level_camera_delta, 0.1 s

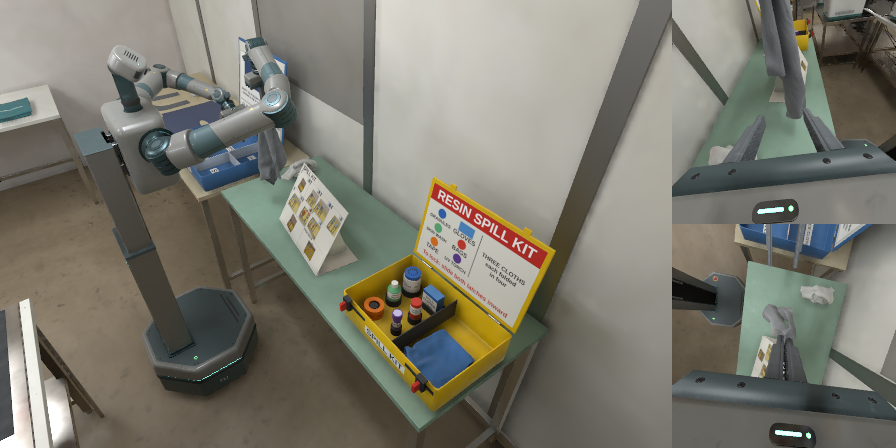R -312 731 1688, -1 99 17, 81 -9 58, 3. L -445 941 1856, 57 53 -63, -74 0 -67, 70. Base. Camera 2094, -2 63 78, 100 4 0

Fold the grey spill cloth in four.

R500500500500500500503 B500500500
